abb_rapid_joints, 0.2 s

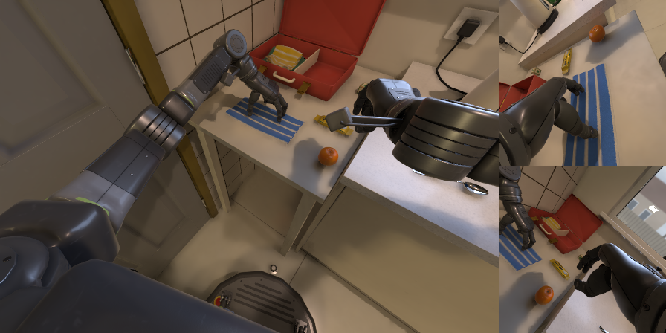R joints 95 40 -82 131 33 -89 83, 486 -82 1022, 42 5 -91, 90 10 42, 20, tips 15 29 124, 23 64 125, 6 65 125, -10 40 66, -21 39 60. L joints 72 20 -40 49 79 -88 -67, 619 158 863, 0 0 -100, -11 99 1, 85, tips 15 4 125, 24 -97 126, 6 -97 125, -10 -40 66, -22 -39 59. Torso joints 242. Base. Head 19 50. Camera 108 25 1320, 53 21 -82, 32 -95 -3
T_ROB_R: MoveAbsJ [94.7,39.8,-81.7,131.4,33.4,-88.9,82.7], vmax, fine, tool0;
T_ROB_R: g_MoveTo 20.3;
T_ROB_R: Set_thumb [15.0,29.0,124.2];
T_ROB_R: Set_index [23.4,64.1,125.1];
T_ROB_R: Set_middle [6.4,64.6,125.0];
T_ROB_R: Set_ring [-9.8,40.2,65.9];
T_ROB_R: Set_little [-21.0,39.5,59.6];
T_ROB_L: MoveAbsJ [71.6,19.5,-40.2,48.5,79.5,-88.4,-66.7], vmax, fine, tool0;
T_ROB_L: g_MoveTo 85.1;
T_ROB_L: Set_thumb [14.6,3.5,124.7];
T_ROB_L: Set_index [23.5,-96.5,125.6];
T_ROB_L: Set_middle [6.1,-96.6,125.2];
T_ROB_L: Set_ring [-9.8,-40.4,65.9];
T_ROB_L: Set_little [-21.5,-39.2,59.2];
Set_torso [242.4];
Set_base [0.0,0.0,0.0];
Set_head [18.7,50.3];

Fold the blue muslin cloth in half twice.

T_ROB_R: MoveAbsJ [94.7,39.7,-81.7,131.4,33.4,-89.0,82.7], vmax, fine, tool0;
T_ROB_R: Set_thumb [15.0,29.1,123.9];
T_ROB_R: Set_index [23.4,64.1,125.2];
T_ROB_R: Set_middle [6.4,64.5,125.2];
T_ROB_R: Set_ring [-9.9,40.4,65.8];
T_ROB_R: Set_little [-20.7,39.5,59.7];
T_ROB_L: MoveAbsJ [71.4,19.5,-40.2,48.4,79.4,-88.3,-66.8], vmax, fine, tool0;
T_ROB_L: g_MoveTo 84.7;
T_ROB_L: Set_thumb [14.8,2.7,124.7];
T_ROB_L: Set_index [23.5,-96.7,125.6];
T_ROB_L: Set_middle [6.1,-96.8,125.2];
T_ROB_L: Set_ring [-9.8,-40.6,66.0];
T_ROB_L: Set_little [-21.3,-39.3,59.3];
Set_head [18.7,50.2];
